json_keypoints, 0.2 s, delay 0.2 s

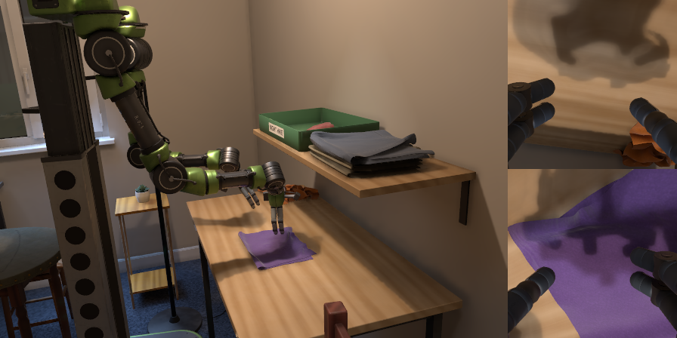R 559 -17 57, 6 9 -99, -24 -97 -11, 64, tips 0 -41 145, 12 40 147, -12 40 147. L 484 200 81, 43 6 -90, -20 98 -3, 64, tips 0 41 146, 12 -40 146, -12 -40 147. Base. Camera 322 -1433 670, 11 96 -27, 99 -13 -6
{"right": {"points": [551.1, -28.9, 176.1, 568.7, 23.2, 61.4, 548.6, -58.2, 52.3], "thumb": [0.0, -41.3, 145.4], "index": [11.5, 40.1, 146.6], "middle": [-11.5, 40.2, 146.7]}, "left": {"points": [432.9, 192.4, 188.9, 475.4, 241.0, 79.3, 492.6, 158.4, 81.8], "thumb": [0.0, 41.5, 145.7], "index": [11.5, -39.8, 146.4], "middle": [-11.5, -40.1, 146.8]}, "base": [0.0, 0.0, 0.000]}

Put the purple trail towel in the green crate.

{"right": {"points": [525.3, -47.6, 181.6, 528.6, 1.4, 64.2, 530.3, -83.2, 59.5], "thumb": [0.0, -41.9, 145.4], "index": [11.5, 40.0, 146.6], "middle": [-11.5, 40.1, 146.7]}, "left": {"points": [437.8, 174.8, 181.2, 479.1, 221.5, 70.3, 512.0, 144.6, 82.4], "thumb": [0.0, 41.1, 145.7], "index": [11.5, -40.2, 146.4], "middle": [-11.5, -40.0, 146.9]}, "base": [0.0, 0.2, 0.000]}
